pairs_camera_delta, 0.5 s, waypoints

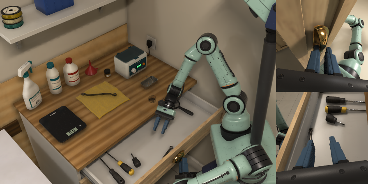R 109 198 1578, -37 93 -8, -88 -32 36, 36. L 234 353 1571, 0 -94 33, 43 -30 -85, 15. Camera 1329, 0 -75 -67

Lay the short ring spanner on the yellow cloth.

R: position x=+29 y=+94 z=+20 rotation rx=+0.1 ry=-1.1 rz=-0.9 | L: position x=+0 y=-2 z=-1 rotation rx=+0.0 ry=-0.1 rz=+0.0 grip=-15
